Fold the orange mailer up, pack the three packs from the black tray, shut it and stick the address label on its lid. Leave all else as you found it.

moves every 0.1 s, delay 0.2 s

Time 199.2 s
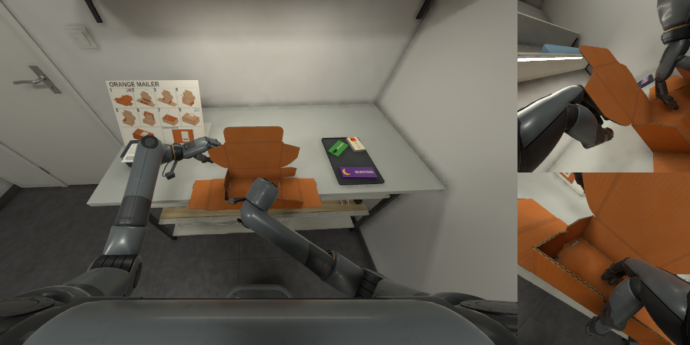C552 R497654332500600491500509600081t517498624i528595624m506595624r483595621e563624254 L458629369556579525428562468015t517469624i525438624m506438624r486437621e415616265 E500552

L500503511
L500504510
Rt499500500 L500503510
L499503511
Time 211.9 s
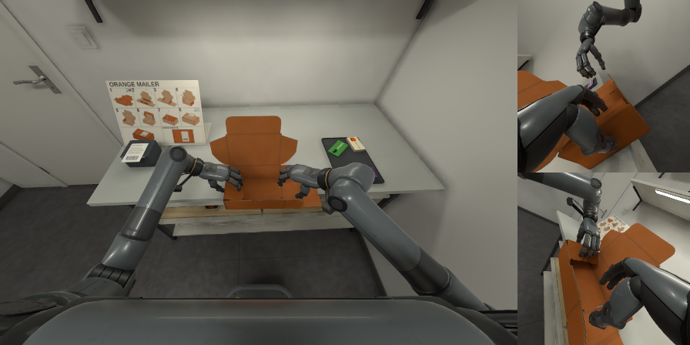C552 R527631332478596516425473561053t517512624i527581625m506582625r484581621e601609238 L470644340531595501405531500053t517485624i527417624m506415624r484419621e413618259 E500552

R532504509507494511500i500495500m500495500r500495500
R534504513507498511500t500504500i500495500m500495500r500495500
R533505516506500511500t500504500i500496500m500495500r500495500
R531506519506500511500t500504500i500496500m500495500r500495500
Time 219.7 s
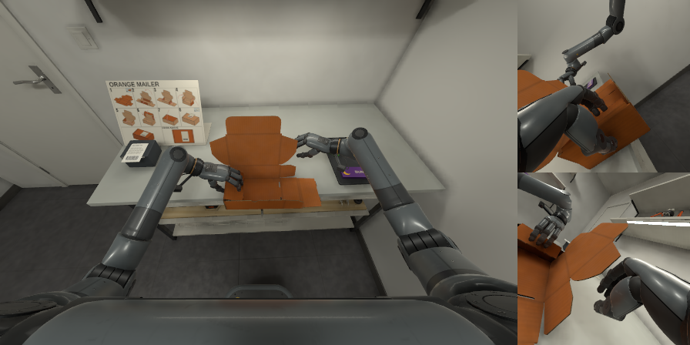C552 R536634379445579526428439534014t517531624i525562625m506562625r486562621e589605274 L470644340531595501405531500053t517485624i527417624m506415624r484419621e413618259 E500552

R500499496 L498501500499499491500t500501500i500503500m500503500
R501498495 L498497500500500490500t500504500i500501500m500501500r500498500
R501499495 L498495500500500489500t500506500i500498500m500499500r500496500
R500499494 L498495501500500489500t500505500m500499500
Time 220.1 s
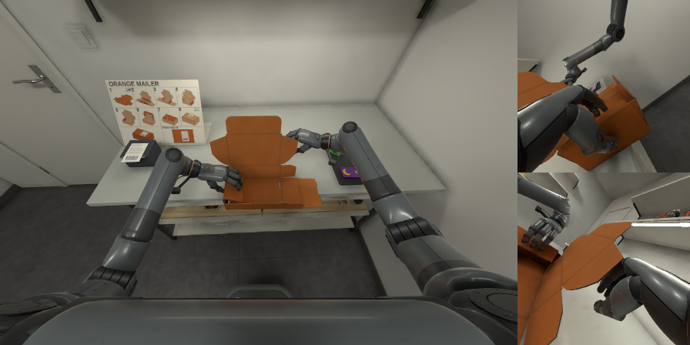C552 R530632381443579525428438531014t517531624i525562625m506562625r486562621e586604278 L470644340541591500409541499052t517485624i527418624m506416624r484419621e414618257 E500552

R500497491 L499497500500500493500
R500496488e510501489 Li500499500
R500496486
R500496485
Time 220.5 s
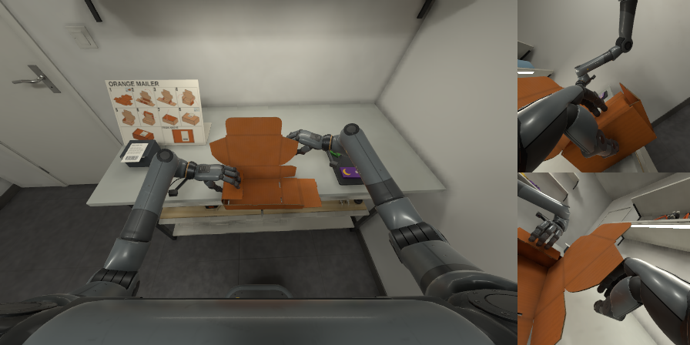C552 R531632379444579525428438531014t517531624i525562625m506562625r486562621e588605275 L470641340553585500415553500059t517491624i527416624m506415624r484416621e416619256 E500552

R500496485
R500498486
R500498486 Lm500500501
R500498487
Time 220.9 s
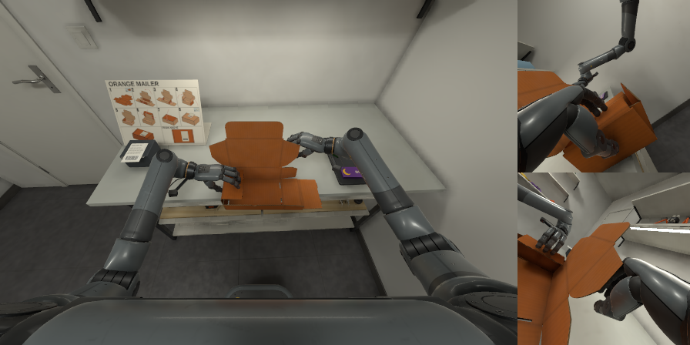C552 R531630373444579525428438532014t517531624i525562625m506562625r486562621e592606269 L470641340554584500416554500060t517491624i527415624m506415624r484416621e415619256 E500552

R500500491
R500500497
hold
hold
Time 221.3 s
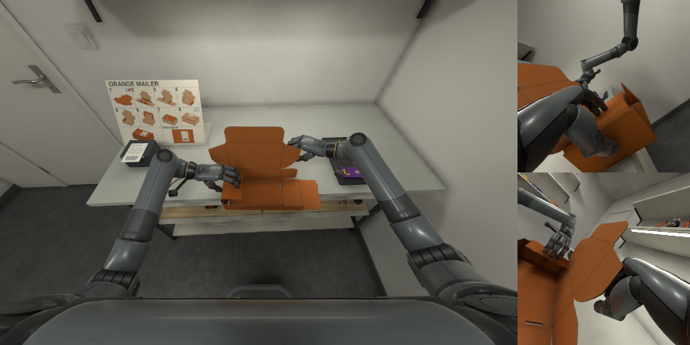C552 R531629367444579525428438531014t517531624i525562625m506562625r486562621e594607264 L470641340554584500416554500060t517491624i527415624m506415625r484416621e415619256 E500552

Lm500501499
hold
R500500499
R500499499 L500500499
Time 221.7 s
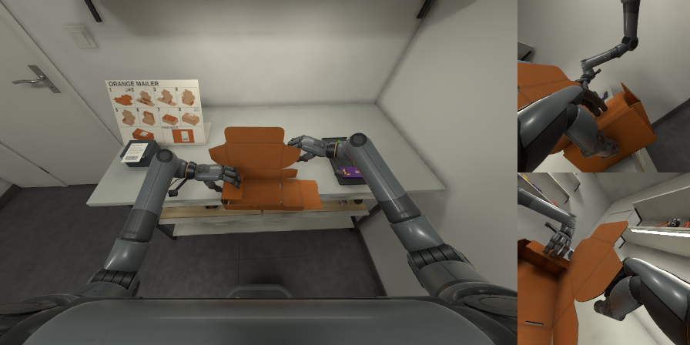C552 R531629367444579525428438531014t517531624i525562625m506562625r486562621e594607264 L470641340554584500416554500060t517491624i527415624m506415625r484416621e415619256 E500552

hold
Lm500501500
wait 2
L502502500500501504500t500497500i500502500r500504500
L503503501500501507500t500493500i500505500m500502500r501505500
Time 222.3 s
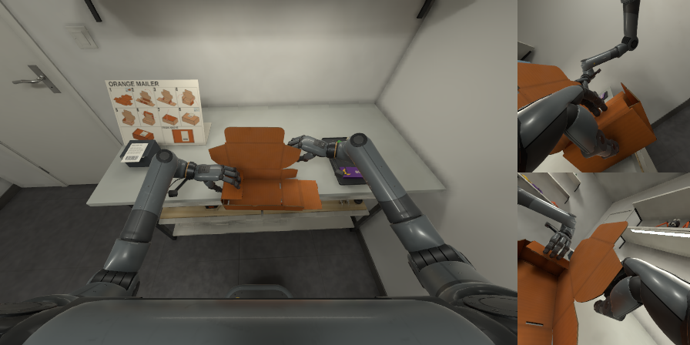C552 R531629367444579525428438531014t517531624i525562625m506562625r486562621e594607264 L470641340554584500416554499060t517491624i527415624m506415624r484416621e415619256 E500552

L502503501500502508500
L501504501500502508500t500494500m500503500r500503500
L501505501500501507500i500504500m500504500r500503500
L501506500500501507500i500505500r500501500
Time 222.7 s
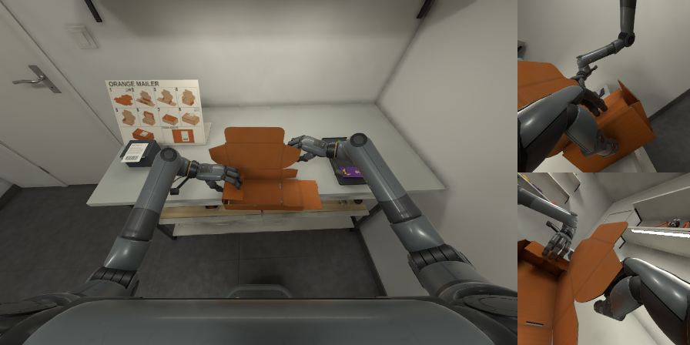C552 R531629367444579525428438531014t517531624i525562625m506562625r486562621e594607264 L471642340548588500412548501057t517489624i527417624m506415624r484419621e415619257 E500552

L501507500500501507500
L500508500499500507500r500501500
L499509500499500508500i500504500m500502500
R500501501 L499511500499500508500
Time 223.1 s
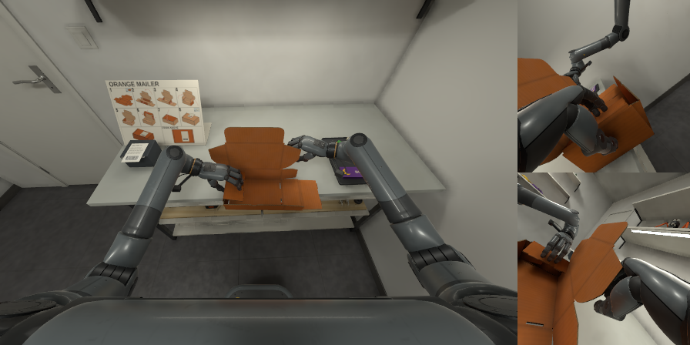C552 R531628367444579525428438531014t517531624i525562625m506562625r486562621e594607265 L471643340538592500408538503053t518486624i527417624m506416624r484420621e414618259 E500552

hold
Ri500501500 Lm500503501
hold
hold
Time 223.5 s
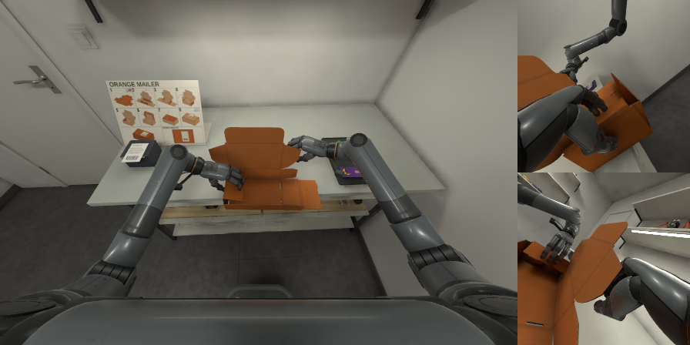C552 R531629367444579525428438531014t517531624i525562625m506562625r486562621e594607265 L471643341533594500406533503053t517485624i527417624m506415623r484420621e413617260 E500552

R507502507500502500500i500501500m500501500r500501500
R517504512500504500500t500498500i500502500m500502500r500502500
R532507507500504500500
R543510496499503500500m500502500r500502500
R538509483499503499500t500497500i500503500m500503500r500503500 Lr500501500
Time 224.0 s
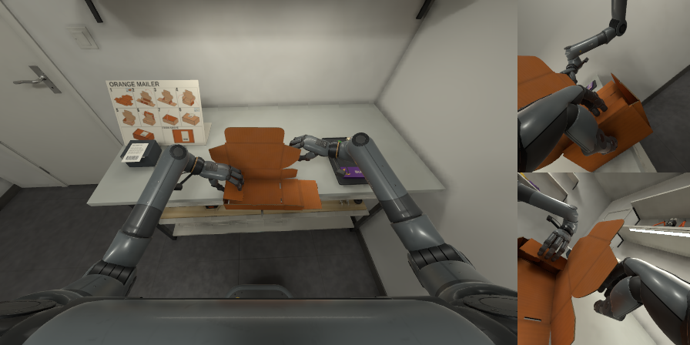C552 R534629369444579527429438533016t517531624i525563625m506563625r486563621e594607265 L471643341533594500406533503053t517485624i527417624m506415624r484420621e413617260 E500552

R524505473498502497500t500498500i500502500m500502500r500502500
R511502461498501496500t500496500i500504500m500504500r500504500
R504500452497501496500t500498500i500501500m500502500r500502500e520492451
R501499447497501495500t500495500i500505500m500505500r500505500 L499511500
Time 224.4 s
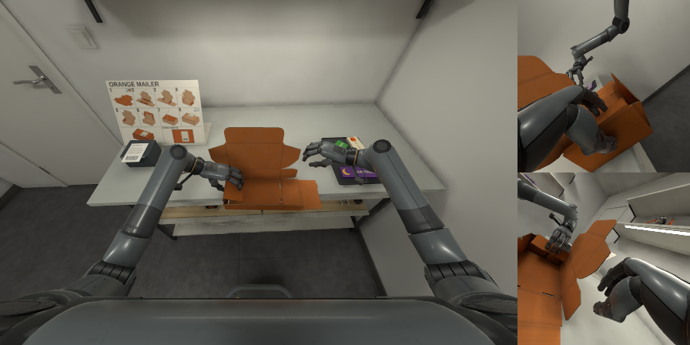C552 R549632364446579528430439537021t517528624i525565625m506565625r486565621e599607255 L471643340533594500406533503052t517485624i527417624m506415624r484420621e413617260 E500552

R499498450497501495500t500499500i500501500m500502500r500501500
R495498462496500494500t500494500i501506500m500506500r499506500
R492498475495497492500t500499500i500501500m500501500r500501500
R487498484495494491500t500493500i501506500m500506500r499506500
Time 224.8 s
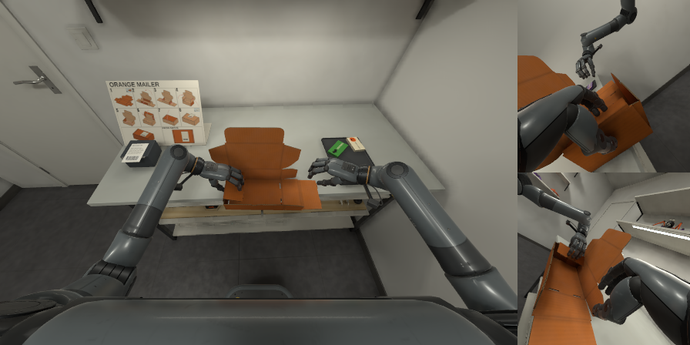C552 R551632342453584527426446540028t517524624i526569625m506569625r485569621e607602233 L471643341533594500406533503052t517485624i527417624m506415624r484420621e413617260 E500552

R481498489494493490500t500499500i500501500m500501500r500501500
R477498493494493488500t500494500i501506500m500506500r499506500
R473499494495493488500t500499500i500501500m500501500r500501500
R468499496495497489500t500494500i501506500m500506500r499506500
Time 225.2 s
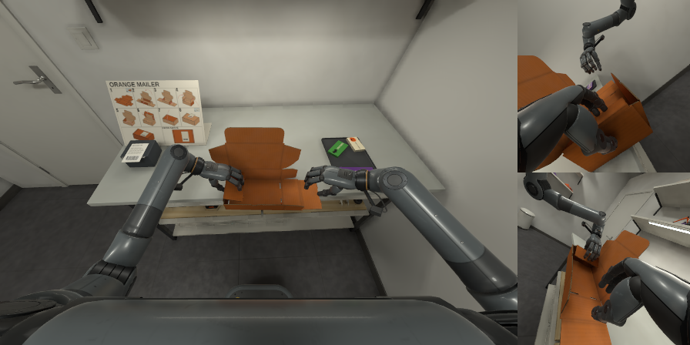C552 R546630330465592517417461539038t517519624i526574625m506574625r485574621e612596232 L471643341533594500406533503052t517485624i527417624m506415624r484420621e413617260 E500552

R463500499495502490500t500499500i500501500m500501500r500501500
R455501503495508491500t500494500i501506500m500506500r499506500
R449501506495512492500t500498500i500501500m500501500r500501500
R451501507496514492500t500493500i501506500m500506500r499506500
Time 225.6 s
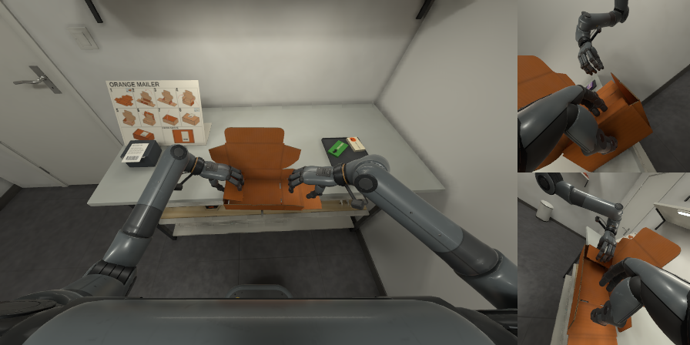C552 R534630328479597509410477537045t517516624i526578625m506578625r485578621e613594244 L471643341533595500406533503052t517485624i527417624m506415624r484420621e413617260 E500552

R457501507496515493500t500498500i500501500m500501500r500501500
R466502506496519495500t500493500i501506500m500506500r499507500e465526521
R473502505497523496500t500498500i500502500m500502500r500502500
R478502505497524497500t500493500i501507500m500507500r499507500
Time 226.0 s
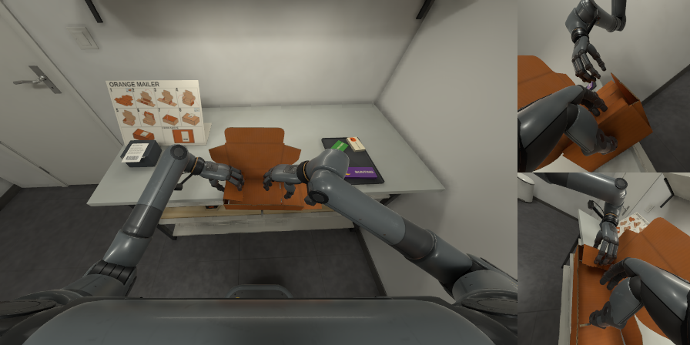C552 R512630329494600503417493556055t516511624i527583625m506583625r484583621e602603259 L471643340533595500406533503052t517485624i527417624m506415624r484420621e413617260 E500552

R481503505497524497500t500497500i500503500m500503500r500503500
R485503503497524497500t500493500i501507500m500507500r499507500
R489504501498524498500t500496499i500504500m500504500r500503500
R493505494503523500500t501495499i500505500m500505500r500505500
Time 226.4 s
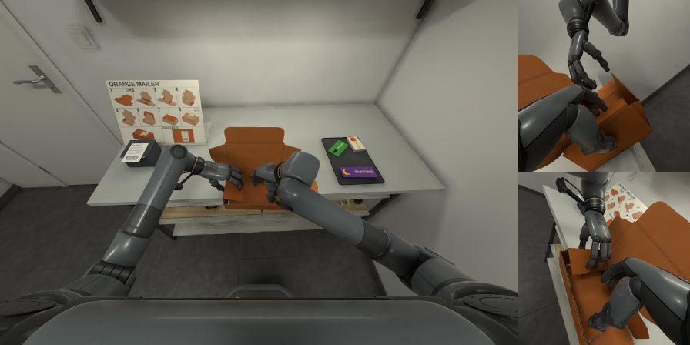C552 R502630331500600499442501582066t516505624i527588625m506588625r484588621e587612265 L471643341533595500406533503052t517485624i527417624m506415624r484420621e413617260 E500552

R496507486507523501500t501496500i500503500m500504500
R498508483509523502500r500503500
R498512485510521502500
R497527495512516502500i500501500
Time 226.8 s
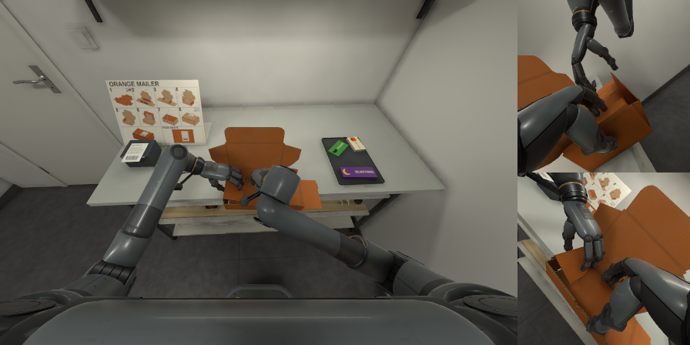C552 R499632329500600501471499596075t517501623i528593625m506593625r483593621e578618262 L471643340533594500406533503052t517485624i527417624m506415624r484420621e413617260 E500552

R496542506513511501500e502503486
R498548513509506500500e503500494
R500546516505502500500e501499499
R500535512500500500500
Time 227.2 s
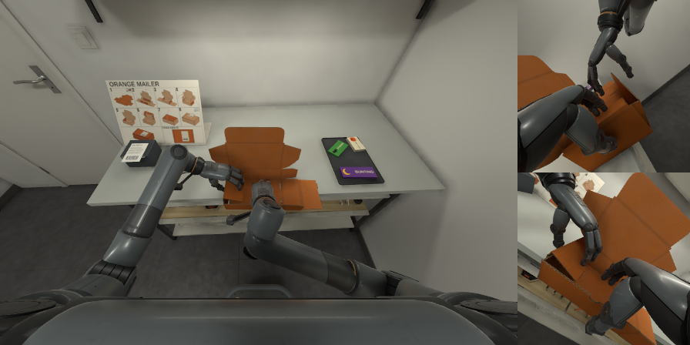C552 R497643325500598520501480598080t517498624i528595625m506595625r483595621e576621253 L471643341533595500406533503052t517485624i527417624m506415624r484420621e413617261 E500552

R500523507497500500500
R500512504
R501508502498500500500 L499510500499500503500
hold
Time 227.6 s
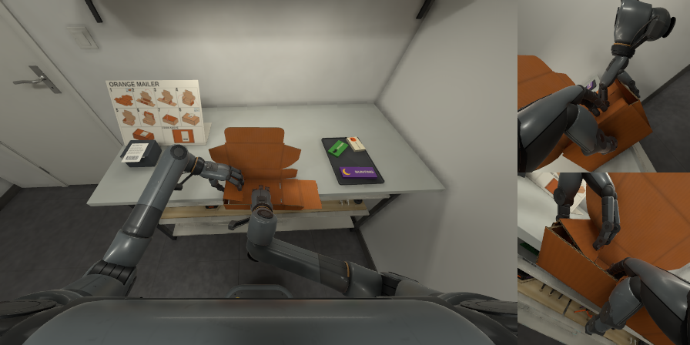C552 R497657330501597523503477597080t517498624i528595625m506595624r483595621e576621253 L471643341533595500405533503052t517485624i527417624m506415624r484420621e413617260 E500552

hold
R501506503493499500500 L501509500499500504500
R501504503489499500500 L503509500499500505500
R501504504488500500500 L503509501
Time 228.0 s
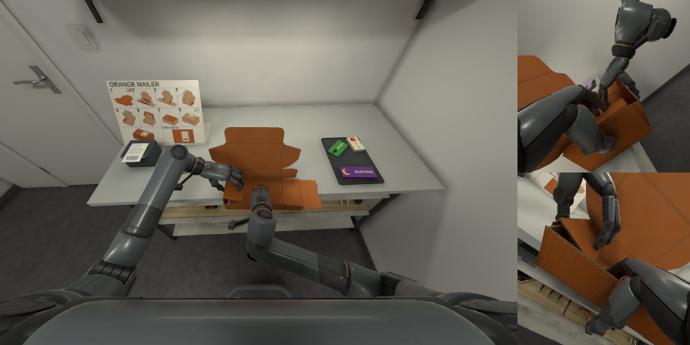C552 R497658330501597523503477597080t517498624i528595625m506595624r483595621e576621253 L471643341532595501405532503052t517485624i527417624m506415624r484420621e413617261 E500552

R501504504487500500500m500500502 L503508501498501504500t500497499i500502500
R501504504487499501500t500501500i500499500m500498501r500496500 L503508501499500505500m500502500r500501500
R501505504487499501500t499506500i500496500m500496501r501494500 L502509501499500504500
R501505504486499500500t499510501i500495501m500496501 Lt501493500i500504500m500504500
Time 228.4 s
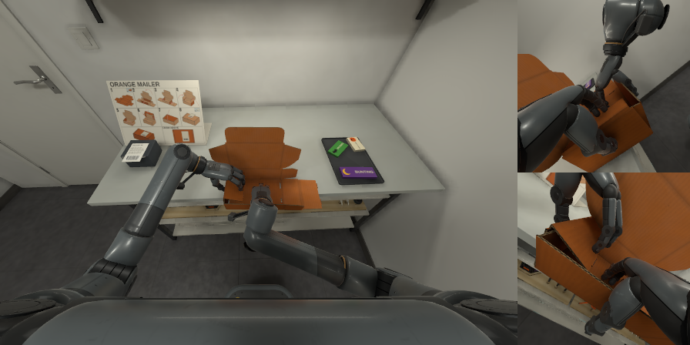C552 R497656330501599510504490599081t518498624i528595625m506596624r483595621e574622256 L472643341528596500404528503053t517487624i527419624m506416624r484420621e413617262 E500552

R501505502486499500500t499506501 L501503501500500502500t501492500r500501500
R501506501487499500500t500503500i500496500m500497501r500497500 L500504501500500502500t501491500i500505500m500504500
R501507500487499500500t500499500i500497500r500497500e495498509 L500504501t501490499i500505500m500503500
R501508500490499500500t500498499 L501504501t501489499i500506500m500504500r500501500
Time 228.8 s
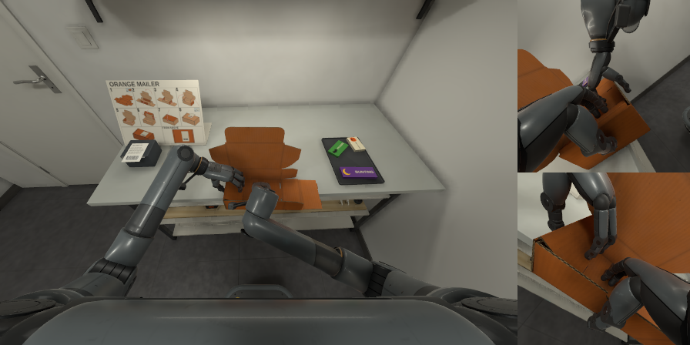C552 R497654331500600497503503600071t517505625i528593625m506593624r484589621e571621259 L472645340524597500403524502047t517484623i526421624m506420624r485421621e413617261 E500552

Rt500497499i500498500 Lt501488499i500506500m500504500
Lt501487498i500506499r500502500
Ri500498500r500498500 Lt501486498i500505499m500503499
Rt500498500i500501500m500503501r499509500 Lt501486497i500505499r500502500
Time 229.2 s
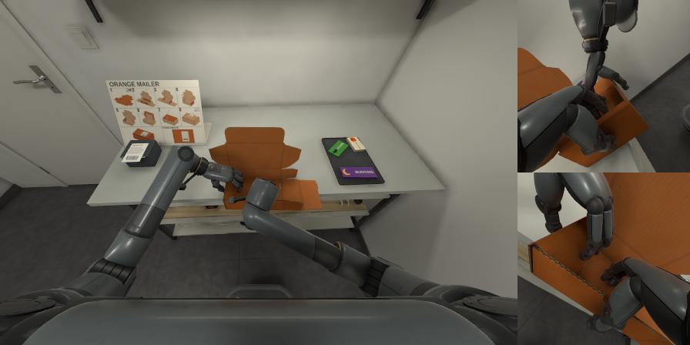C552 R497654331499600491503509600073t517503624i528593625m506592624r484586621e570621261 L471646340524597500403524502041t517482623i526425625m506424624r485422621e413617261 E500552

Rt500498500 Lt501486498r500502500
Rt500498500 Li500505500m500501500r500502500
Lt501485497m500501500r500502500
Rt500498500i500501500 L504502501499501500500t502483496i500505499m500501500r500502500
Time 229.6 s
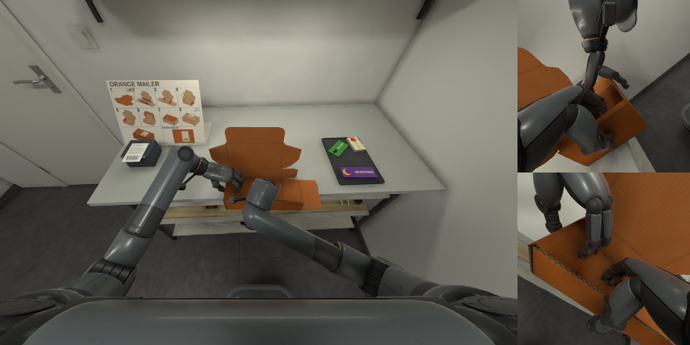C552 R497654331500600490503510599076t517501624i528594624m506593624r483594621e570621261 L471646340524597500403524502036t517480623i526428624m506426623r485425621e413617261 E500552

Ri500501501m500503502 L504504501500501503500m500501500r500502500
L503507501500500505500t502481496i500505499m500502500r500503500
R500510499495499500500m500504502 L504508501500500506500
L504508501500501507500t502479495i499509498m500505499r500503500
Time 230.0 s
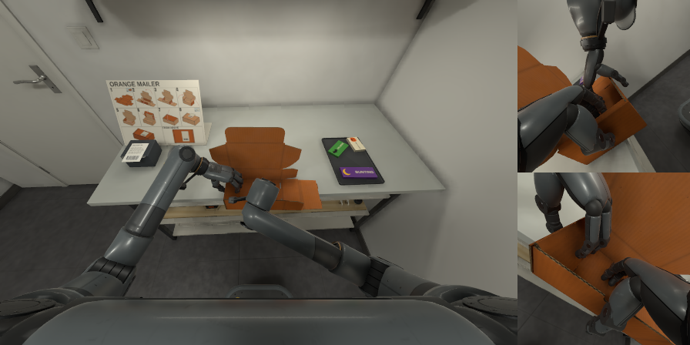C552 R497654331500600490503510599078t517499624i528594625m506593624r483595621e570621261 L471646340520598500402520502032t517477622i526430624m506428623r485427621e413617262 E500552

Ri500501500m500504501 L504509501499501506500t502479495i499509498m500505499r500503500
L504510501499500505500t502479494i499509498m500506499r500503499
L504510501499500505500t502479494r500503499
Ri500502499m500505501 L504509501500501505500t502480494r500503500
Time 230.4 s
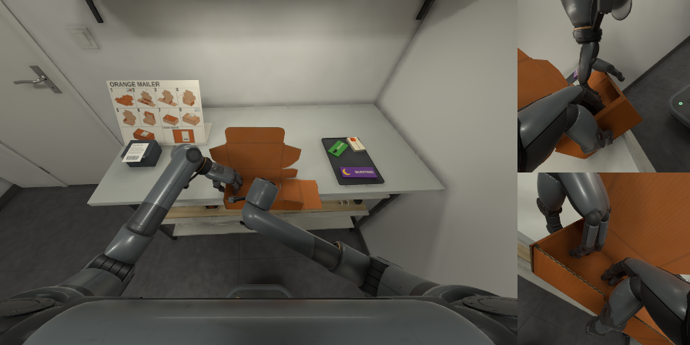C552 R497654331500600490504510599079t517498624i528594625m506594624r483595621e570621261 L469648341509600500400509502020t517471622i525437622m506433623r485431621e412616263 E500552

L504509501500501504500t503480494r500502500
L504507501499500504500t503478493i500507499m500504500r500502500
Rm500505502 L504506501499500504500t503477492i499508498m500505499r500503500
L504505501499501504500i499509498m500505499
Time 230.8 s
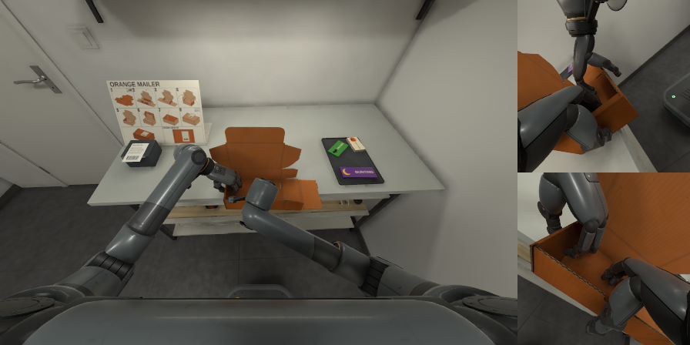C552 R497654331500600490504510599079t517498624i528595625m506594624r483595621e570621262 L468650341501600501400501502013t516467621i525440622m506436622r486434620e412615264 E500552

Rm500506502 L503504501499501504500
Ri500499500 L503504501500500504500t503479492m500502500r500503500
R501510499 L502503501500500504500t503478492i499510497m500504500
Rm500507502 L502502501499501504500t503478491i499511496
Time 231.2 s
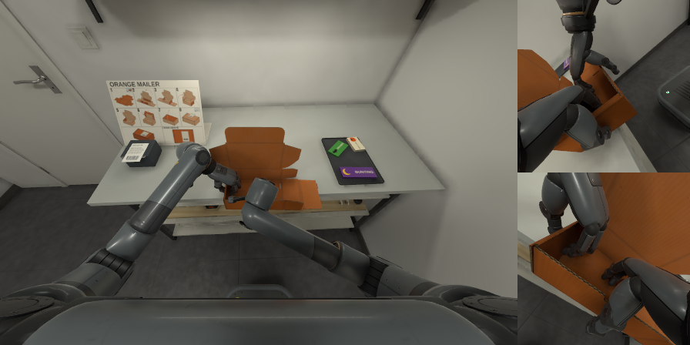C552 R497654331500600490504510599080t517498624i528596624m506593624r483595621e569621262 L468650341494600501400494502007t516464621i525441623m506440622r486436620e411614266 E500552

Rm500507502 L502500502499501504500t503478491i499512496m500506498r500503499
L501499502500500504500t503478491i499513496m500506498
L501499501500500503500
Rm500508501 Lt503477491i499514495m500507497
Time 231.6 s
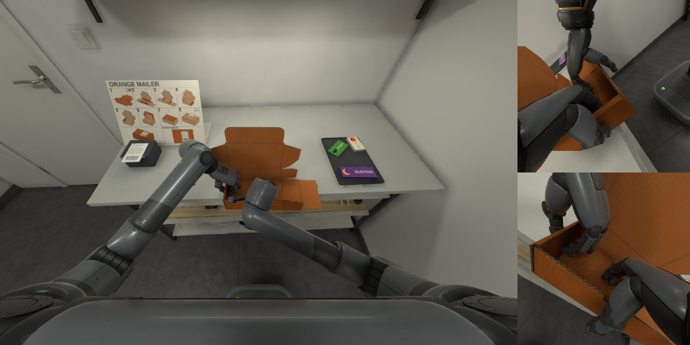C552 R497653331500599490503510599079t517498624i528595624m506594624r483595621e569621261 L467650340488599500401488502006t516463621i525441623m506440623r486439620e411613267 E500552

Rm500509501 L500500502m500508497r500501500
hold
hold
Rm500509501
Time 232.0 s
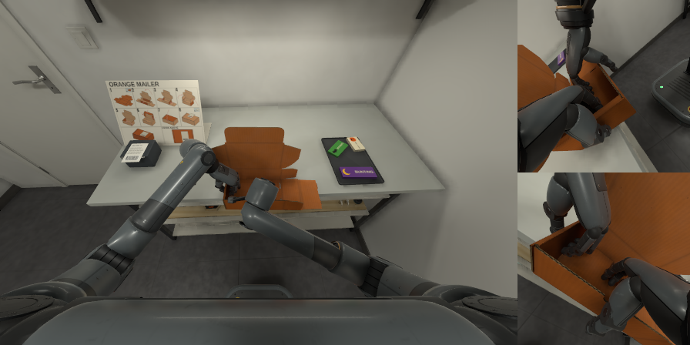C552 R497653331500599490503510599079t517498624i528595624m506594624r483595621e569621261 L467650340486599500401486502005t516462622i525441624m506441623r486440620e411613267 E500552

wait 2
Rm500510501
L499500502t504477490m500509496r500502500
L499500503
Li499515494m500510495
Rm500510501
hold
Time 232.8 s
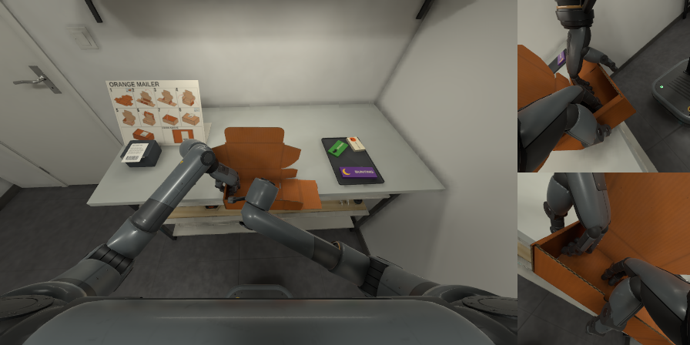C552 R497653331500599490503510599080t517498624i528595624m506594624r483595621e569621261 L467650341486599500401486502004t516462622i525441624m506441623r486440620e411613267 E500552

Lr500503499
R501510499497499500500m500510501
R501505497505500500500
R500497494513500500500m500510501 L500500502
R497480495515500500500 L501500504
R491465496512500500500m500502499r500499500 L501500505
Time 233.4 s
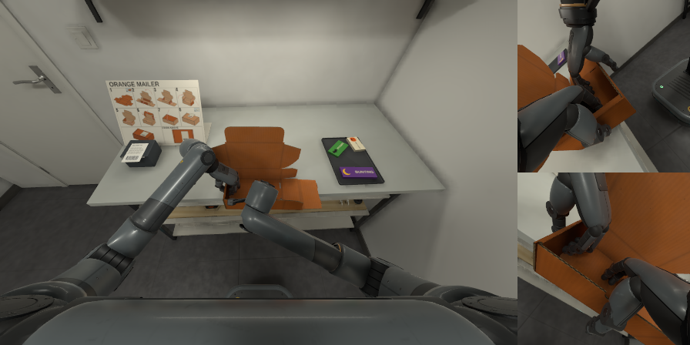C552 R497654330500600495503505600082t517498624i528595624m506599625r483595621e570621259 L467650341486599500401486503004t516462622i525441624m506441623r486441620e411613267 E500552

R482464496509501500500m500493499 L501500506
R474470495507503500500t500501500i500499500m500490499e477501513 L501500507
R466480493505505500500t500504501i500497501m500501500e469501514 L501501507t504478491i499514495m500511495
R462488493505505500500t500511501i499493501m500502501r500499500 L501501507
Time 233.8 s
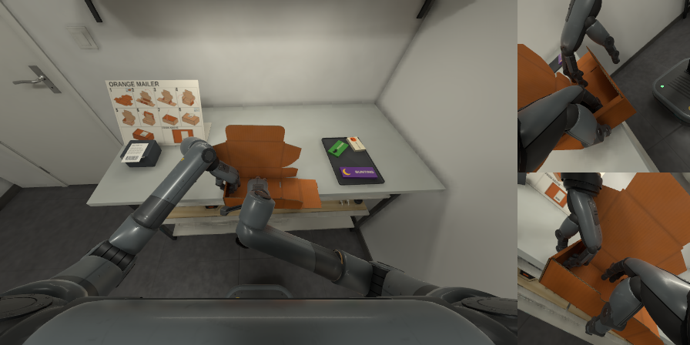C552 R492641329501599515504485599084t517498624i528595624m506604625r483595621e569621259 L467649343486599500401486503004t516462622i525442624m506441623r486441620e411612269 E500552

R459497493505504499500t500501500i500499500m500496500 L501500507
R461503493504504499500t500503500i500498500m500494500 L501500506
R476503496t500509500i500495500m500493499
R492501498t500496500i500502500 L501500501
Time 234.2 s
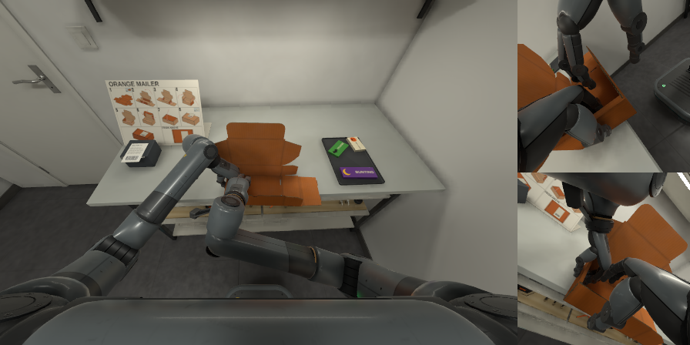C552 R476636326503597522511477597073t517505624i527590625m506600625r483594621e554622263 L468650346486599500401486503004t516463622i524442624m506442623r486441620e413612271 E500552

Rt500494499
hold
hold
hold
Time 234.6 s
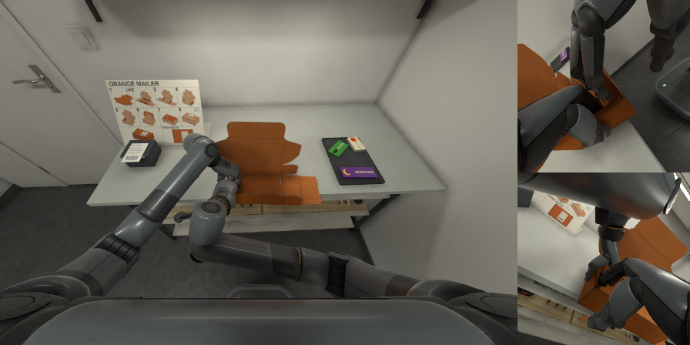C552 R470636325504597524513476596072t517504624i528591625m506593624r483594621e548621264 L468650346486599500401486503004t516463622i524443624m506442623r486441620e413611272 E500552

L499500499
hold
hold
Li499513495m500511494
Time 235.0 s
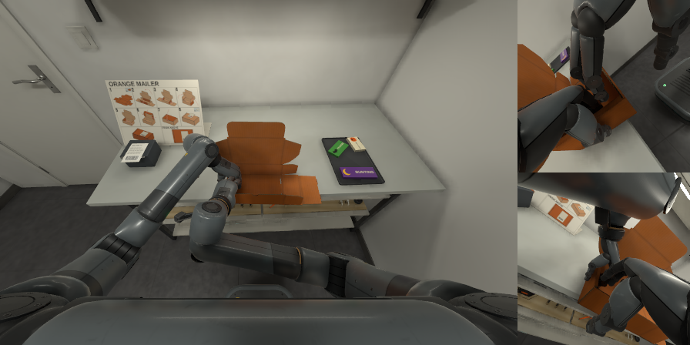C552 R470636325503597524513476596077t517500623i528593625m506593624r483594621e548621264 L468650346486599500401486503004t516463622i524442624m506442623r486441620e413611272 E500552

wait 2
R500507501
R500513501 L500501499
R500513500 L500502500
R499509500 L500503500
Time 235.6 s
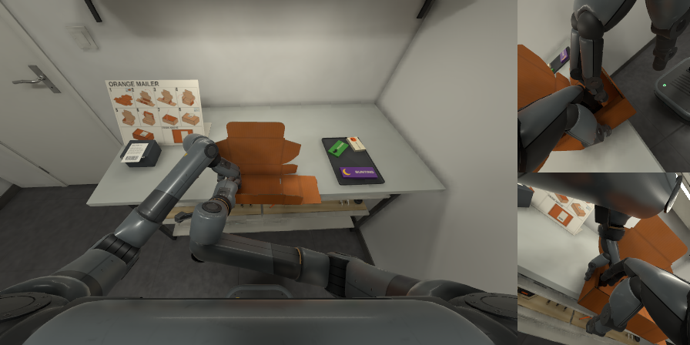C552 R470637325503597524513476596077t517500623i528593625m506593624r483594621e548621264 L468650346486599500401486502004t516463622i524442624m506442623r486441620e413611272 E500552

R499508500 L500504500
R499508500
R498506500 L500505500
Ri500498500 L500506500t505477491i500511496m500511494
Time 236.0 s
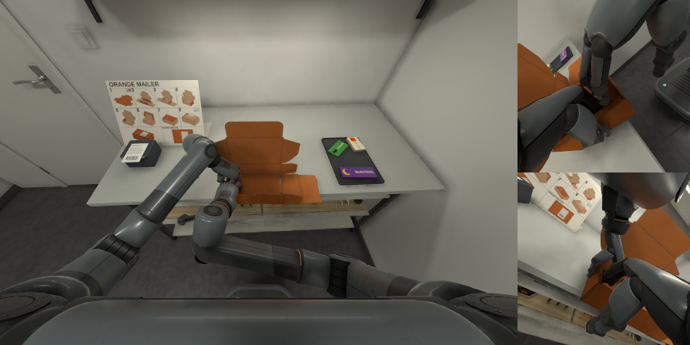C552 R470642326504597524514475596078t517500623i528594625m506593624r483594621e549622263 L468650347486599501401486502004t516463622i524443624m506442623r486442620e413611272 E500552

R499502500
hold
R498501501
Re500499504
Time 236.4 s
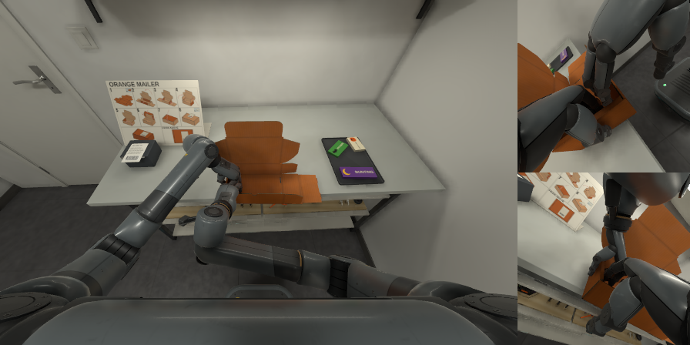C552 R470643326503597524514475596077t517500623i528594625m506593624r483594621e549622263 L468650347486599501401486502004t516463623i524443624m506443623r486442620e413611272 E500552

hold
hold
R500496500 L500505499
R501492500 L500504499
